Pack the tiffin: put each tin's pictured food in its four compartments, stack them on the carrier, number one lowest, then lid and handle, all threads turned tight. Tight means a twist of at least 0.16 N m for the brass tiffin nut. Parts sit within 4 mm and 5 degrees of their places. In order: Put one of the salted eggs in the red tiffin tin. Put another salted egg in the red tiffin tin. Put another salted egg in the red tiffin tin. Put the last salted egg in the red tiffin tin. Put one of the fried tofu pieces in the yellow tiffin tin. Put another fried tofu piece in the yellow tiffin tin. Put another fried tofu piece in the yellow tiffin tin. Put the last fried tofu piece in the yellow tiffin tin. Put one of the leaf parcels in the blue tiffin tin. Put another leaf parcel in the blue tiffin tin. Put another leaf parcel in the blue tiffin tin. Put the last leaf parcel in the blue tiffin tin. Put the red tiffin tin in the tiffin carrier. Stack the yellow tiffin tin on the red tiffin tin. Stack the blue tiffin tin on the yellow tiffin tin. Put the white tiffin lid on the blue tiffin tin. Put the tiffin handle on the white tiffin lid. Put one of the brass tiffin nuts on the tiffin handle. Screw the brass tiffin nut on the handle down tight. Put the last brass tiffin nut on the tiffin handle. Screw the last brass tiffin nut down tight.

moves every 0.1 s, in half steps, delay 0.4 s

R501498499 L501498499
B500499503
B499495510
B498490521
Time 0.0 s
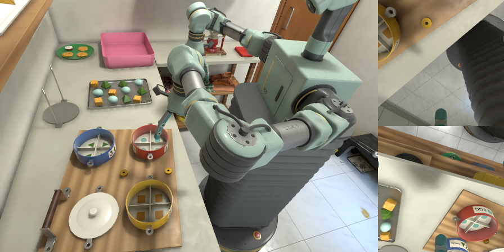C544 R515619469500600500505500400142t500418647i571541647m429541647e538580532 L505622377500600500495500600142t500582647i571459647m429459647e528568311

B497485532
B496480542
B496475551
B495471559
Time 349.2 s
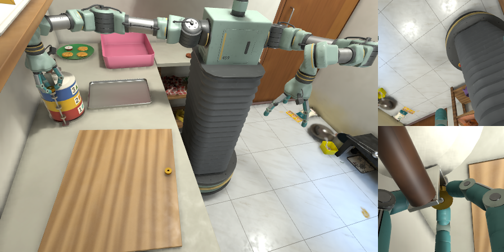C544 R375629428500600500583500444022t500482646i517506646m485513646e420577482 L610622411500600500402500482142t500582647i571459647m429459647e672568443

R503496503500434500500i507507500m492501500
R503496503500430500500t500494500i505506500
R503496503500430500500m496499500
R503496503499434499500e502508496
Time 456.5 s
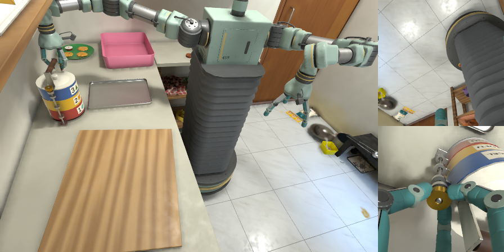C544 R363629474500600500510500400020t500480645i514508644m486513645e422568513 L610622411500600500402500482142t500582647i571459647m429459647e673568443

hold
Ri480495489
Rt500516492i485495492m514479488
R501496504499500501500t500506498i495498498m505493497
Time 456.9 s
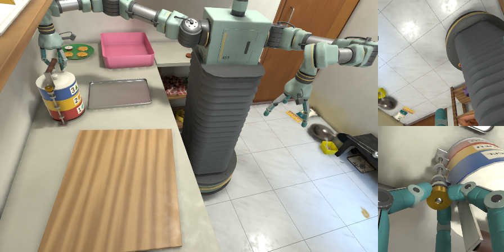C544 R363629474500600500510500400020t500480645i513509644m486513645e422568513 L610622411500600500402500482142t500582647i571459647m429459647e673568443

R501496504499498501500t500499500i501500500m499500500
R503496506500494500500t500498500i502501500m498501500
R501496504500488500500t500497500i502502500m497501500
R501496504500474500500t500496500i503502500m496500500
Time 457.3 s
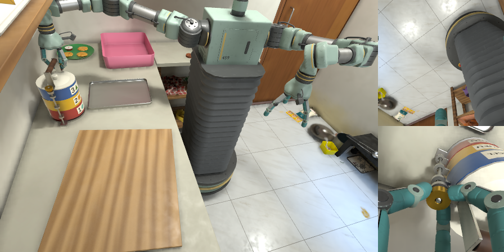C544 R363629474500600500510500400021t500480645i513509644m486512645e422568513 L610622411500600500402500482142t500582647i571459647m429459647e673568443

R501496501500458500500t500494500i508504501m491501500
R503498503500448500500i508504502m491501501
R503498500500446500500t500496501i507503502m494500501
R501498501500446500500
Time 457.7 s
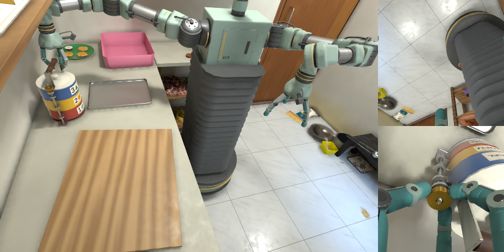C544 R363629474500600500513500401026t500477646i516510644m484515646e423567513 L610622411500600500402500482142t500582647i571459647m429459647e673568443

R501496501500448500500e499504496
R503496503500464500500m499500500
Ri501500500
hold
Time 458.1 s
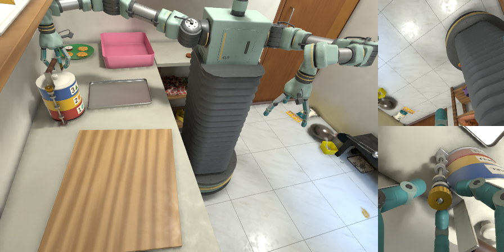C544 R363629474500600500541500409041t500472646i523514646m475515646e423567513 L610622411500600500402500482142t500582647i571459647m429459647e672568443

hold
Rt500505500i497498500m504498500
Rt500512500i490494500m510494500
Rt500512500m510494500
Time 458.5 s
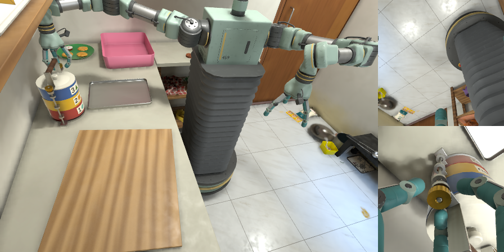C544 R363629474500600500562500421043t500470647i525515646m474515647e423567513 L610622411500600500402500482142t500582647i571459647m429459647e672568443

Rt500503499i496498499m504498499
Rt500509495i490494494m511494494
Rt500515492i483490490m519489489
Rt500514494i486492492m516491491
R503496503500502500500t500514494i486492493m516491491
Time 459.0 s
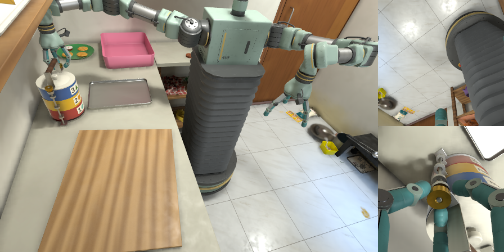C544 R363629474500600500562500421026t500479647i518510647m481510647e423567513 L610622411500600500402500482142t500582647i571459647m429459647e673568443

R503496503500508500500i486492492m516491491
R503496503500516500500
R503496503499520501500m516490491
R503496503499522501500
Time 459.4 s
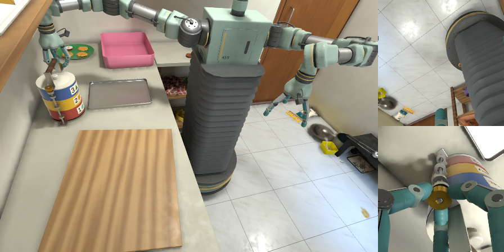C544 R363629474500600500561500421022t500480646i515508644m483510645e423567513 L610622411500600500402500482142t500582647i571459647m429459647e673568443

R503496503500522500500t500516492i483491490m518487489
R504496502500524500500t500518491i480490488m520485487
R504496502500524500500t500520490i477490486m522483485
R504494502499524499500t500520489m520483485
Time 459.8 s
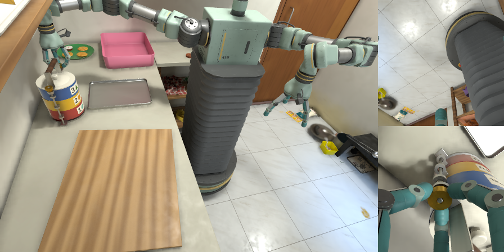C544 R363629474500600500555501417022t500481646i515508644m483510645e423567513 L610622411500600500402500482142t500582647i571459647m429459647e673568443

R503494503499524499500m519482485
R504496502499524499500i475492485m519481485
R504496502500524500500
R503496503500524500500i475494486m518479485
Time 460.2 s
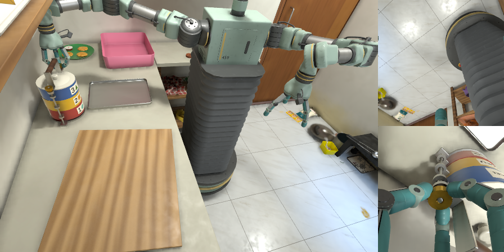C544 R363629474499600500543501410021t500481646i516506644m485511645e423567513 L610622411500600500402500482142t500582647i571459647m429459647e673568443

R501494501500524500500
R500494503499522501500i476496487m518477484
R500494503499522501500
R500494503499522501500i475499487m517475484
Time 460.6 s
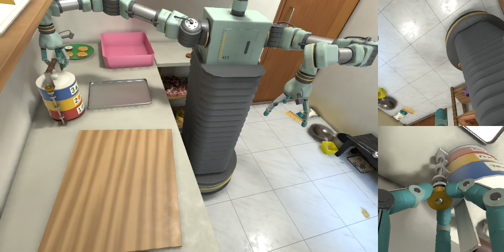C544 R364629474500600500528500404020t500481645i515504644m485513645e423567513 L610622411500600500402500482142t500582647i571459647m429459647e673568443

R500494503500516500500m516473484
hold
Ri475501487m515472484
hold
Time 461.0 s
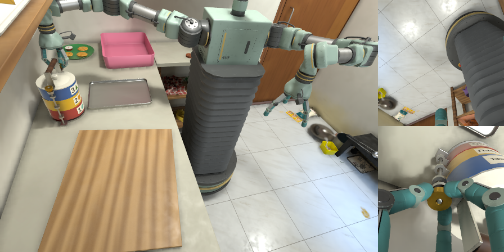C544 R364629474500600500514500401020t500481645i516503644m486514645e423567513 L610622411500600500402500482142t500582647i571459647m429459647e673568443

Rt501519490i474502487m515471483
hold
Rt501520490i474503488m514469483
R500496503
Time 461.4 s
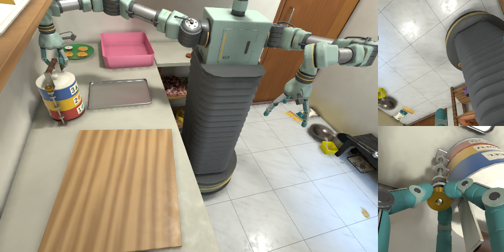C544 R364629474500600500510500400020t500481645i515503644m486514645e423567513 L610622411500600500402500482142t500582647i571459647m429459647e672568443

Rt501520489i474504487
Rt501515492i481500490m514477487
Rt500505498i494500498m505493497
R498496504500500500500t500499500i501500500m500501500
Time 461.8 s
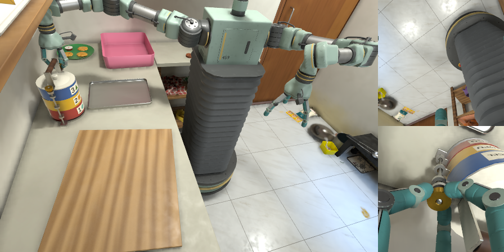C544 R364629474500600500510500400020t500481645i515504644m485513645e423567513 L610622411500600500402500482142t500582647i571459647m429459647e672568443

R500496503500494500500t500498500i502502500m498501500
R500496503500488500500t500497500i502502500m496500500
R501496501500472500500t500496500i502503500m496500500
R503496503500458500500t500493500i507508501m492501500
R503496503500448500500t500494501i508509502m493501501e500502497
R501496504500446500500t500495501i506507502m494500501
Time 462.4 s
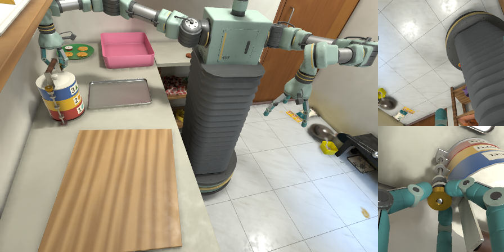C544 R363629474500600500511500401024t500479646i517504644m484516646e422567513 L610622411500600500402500482142t500582647i571459647m429459647e672568443

R501496501499446501500
R501496501500448500500
R503498503500464500500
hold
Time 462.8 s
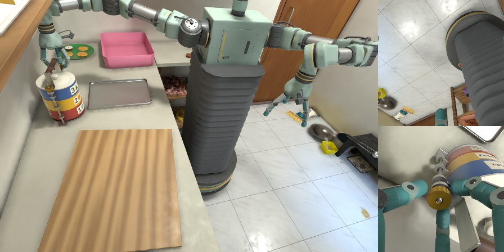C544 R363629474500600500533500406037t500473646i523511645m477516646e423567513 L610622411500600500402500482142t500582647i571459647m429459647e672568443

hold
hold
Rt500504500i497499500m503498500
Rt500512500i490495500m510494500
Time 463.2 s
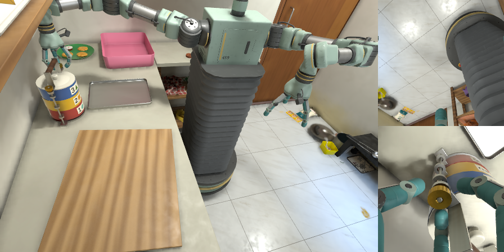C544 R363629474500600500562500421043t500471647i526514646m475515646e423566513 L610622411500600500402500482142t500582647i571459647m429459647e672568443

Rt500512500m510494500
Rt500503499i496498499m504498499
Rt500509495i489494494m511494494
Rt500516492i482490489m520489488
Rt500517492i481489489m521488488
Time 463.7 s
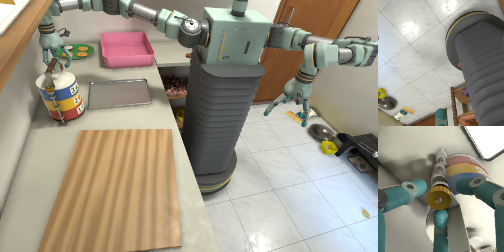C544 R363629474500600500562500421031t500478647i521512647m479512647e423566513 L610622411500600500402500482142t500582647i571459647m429459647e673568443

R503494503499502501500t500513494i486492493m517490491
R503494503499510501500t500515492i484490490m519489488
R503494503500516500500t500514493i486491492m518490490
R503494503500520500500t500513494m517490491
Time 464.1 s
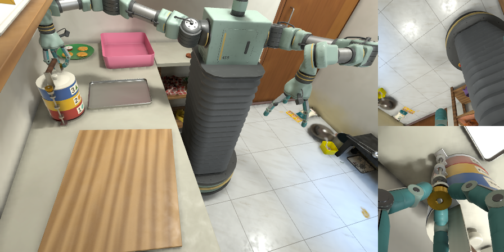C544 R363630474500600500562500421022t500480646i515509644m482510646e423566513 L610622411500600500402500482142t500582647i571459647m429459647e673568443

R503494503500522500500i486492492
R503494503500524500500m516489491
R503494503500524500500t500514493i484492491m516488490
R504494502500522500500t500516492i481491489m518485488
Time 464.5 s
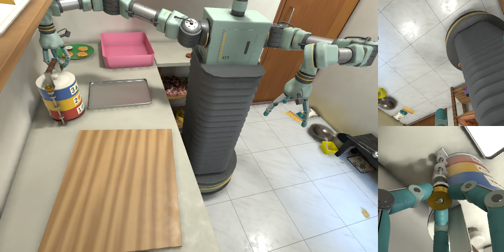C544 R363630474499600500558500418021t500481645i515509644m483510645e423566513 L610622411500600500402500482142t500582647i571459647m429459647e673568443

R504494502499522501500t500518491i478491487m520483486
R503494503499522501500t500519490i476491486m520482485
R503494503500524500500
R503494503500524500500i475492485m519481485e497508494
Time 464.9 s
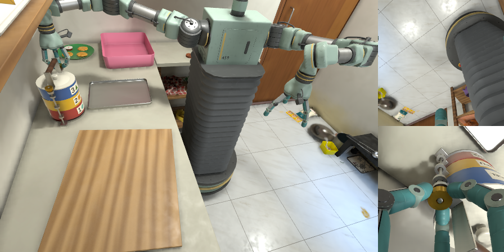C544 R363630474500600500546500411021t500481646i516507644m484512645e423566513 L610622411500600500402500482142t500582647i571459647m429459647e673568443

R503494503500524500500i475493486m518479485
R503494503499524501500
R501494504500524500500i476496487m518478485
R500494503500524500500t500519490m518477485
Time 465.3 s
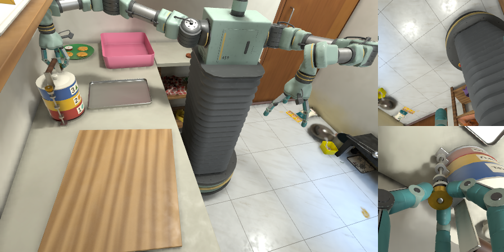C544 R363630474500600500531500405021t500481646i516505644m486513645e423567513 L610622411500600500402500482142t500582647i571459647m429459647e673568443

R500494503500522500500i476498487m517475484
hold
R500494503499508501500i475500487m516473484
hold
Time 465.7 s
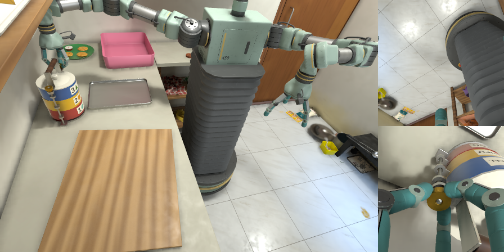C544 R364630474500600500517500401020t500481645i515504644m486514645e423568513 L610622411500600500402500482142t500582647i571459647m429459647e673568443

Ri475501487m515472484
hold
Ri475502487m515471483
hold
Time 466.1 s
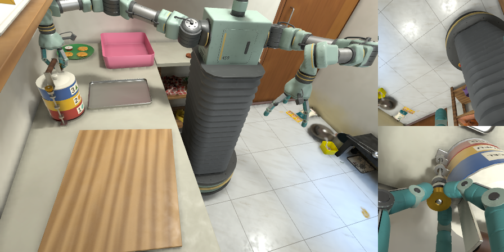C544 R364630474499600500510500400020t500481645i515503644m486514645e423568513 L610622411500600500402500482142t500582647i571459647m429459647e673568443

Ri475503488m514470483
Rt501520489i475503487m514469482
Rt501515492i481500490m513476487
Rt500505498i494500498m505493497
Rt500499500i501500500m500501500
Rt500498500i501501500m498501500
Rt500497500i502502500m496500500
Rt500496500i502503500m496501500
Rt500492501i508509501m490502501
Rt500493501i510511502m492501501
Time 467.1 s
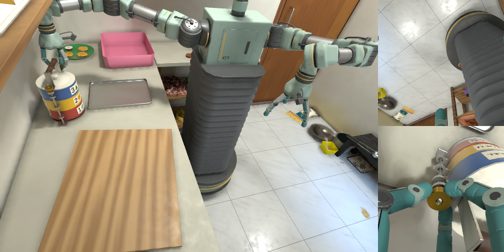C544 R363629474499600500509500400025t500479646i518504644m485516646e423568513 L610622411500600500402500482142t500582647i571459647m429459647e672568443

Rt500495501i507508502m493500501
Rt500497500i503504501m497499500
Rm498499500
hold
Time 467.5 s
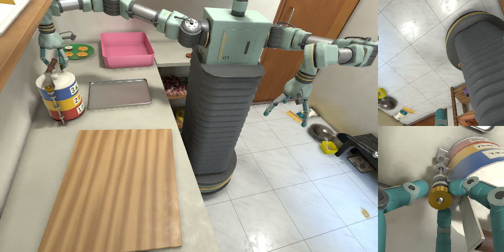C544 R363629474499600500509500400039t500472646i524511645m477517646e423568513 L610622411500600500402500482142t500582647i571459647m429459647e672568443

R503498503500498500500
hold
R503496503500496500500
R501496504500492500500
R503496503500490500500
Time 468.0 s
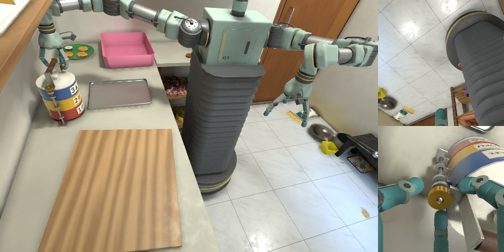C544 R363629474499600500509500400045t500469646i527515646m473515646e423568513 L610622411500600500402500482142t500582647i571459647m429459647e672568443

R501498501500492500500
R501498501
hold
hold
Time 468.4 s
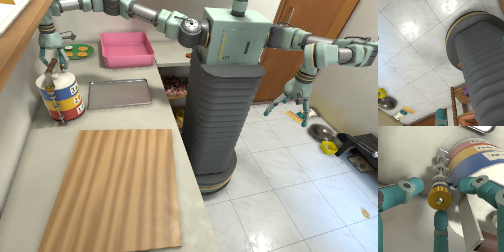C544 R363629474499600500512500401046t500469646i527515646m473515646e423567513 L610622411500600500402500482142t500582647i571459647m429459647e672568443

R503496503
R503494503500498500500t500495500i504503500m496502500
R501490504500496500500t500487500i511507500m489507500
R501482504500490500500t500480500i518511500m482510500
R500474511500486500500t500475500i522513500m478513500
R498468524500482500500t500474500i524514500m476514500
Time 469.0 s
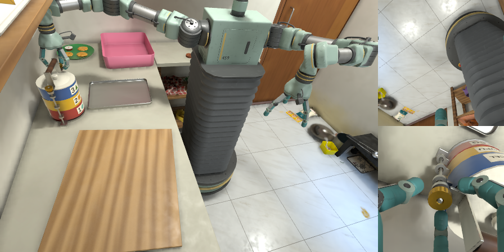C544 R363629474499600500515500401046t500469646i527515646m473515646e423567513 L610622411500600500402500482142t500582647i571459647m429459647e672568443

R496470545500484500500t500473500i524514500m475514500
R494474566500488500500t500478500i521512499m479512499
R498484590499498499500e516496548
R503490608497504500500e520502567
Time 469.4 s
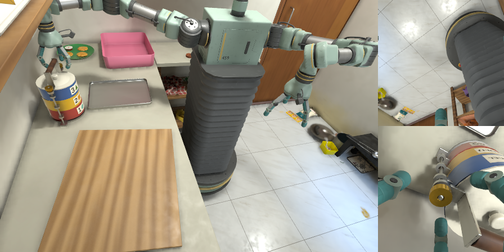C544 R363627475499600500520501402083t500449647i543525647m458525647e423566513 L610622411500600500402500482142t500582647i571459647m429459647e672568443

R507496620499510501500t500498500
R508496625500510500500
R511496622500510500500
R511496616500510500500
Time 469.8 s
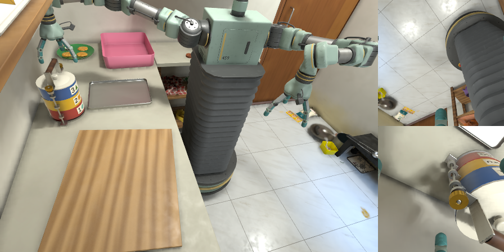C544 R362623487500600500527500404142t500419647i570541646m430541646e426563522 L610622411500600500402500482142t500582647i571459647m429459647e673568443

R512496602500510500500
R509496588501510499500
R507496565
R505498545500504500500
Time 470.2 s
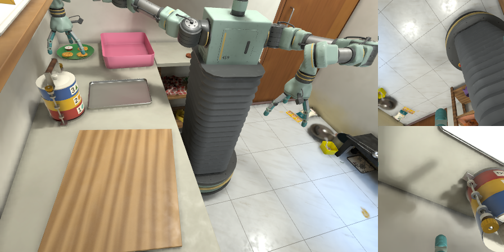C544 R364623509499600499521500402142t500418647i571541646m429541646e431563534 L610622411500600500402500482142t500582647i571459647m429459647e672568443

hold
R503498511
hold
hold
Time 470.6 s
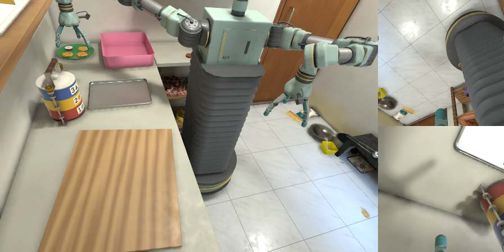C544 R365622523500600500516500401142t500418647i571541646m429541646e434563539 L610622411500600500402500482142t500582647i571459647m429459647e672568443

hold
hold
hold
hold
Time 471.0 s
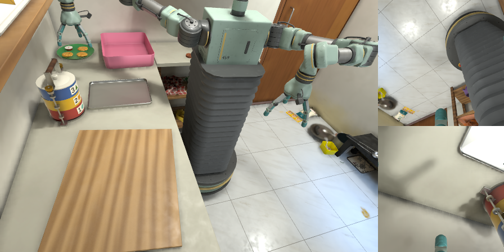C544 R365622526500600499515500401142t500418647i571541646m429541646e435563540 L610622411500600500402500482142t500582647i571459647m429459647e672568443

hold
hold
hold
hold
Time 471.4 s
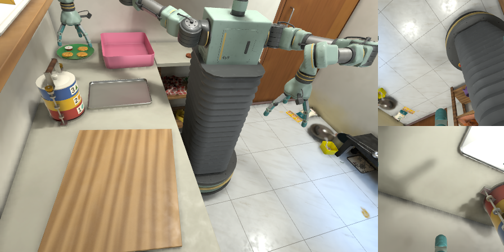C544 R365623526500600500515500401142t500418647i571541646m429541646e435563540 L610622411500600500402500482142t500582647i571459647m429459647e672568443

hold
hold
hold
hold
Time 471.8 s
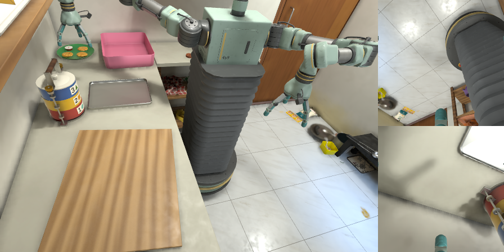C544 R365623526500600500515500401142t500418647i571541646m429541646e435563540 L610622411500600500402500482142t500582647i571459647m429459647e672568443

done
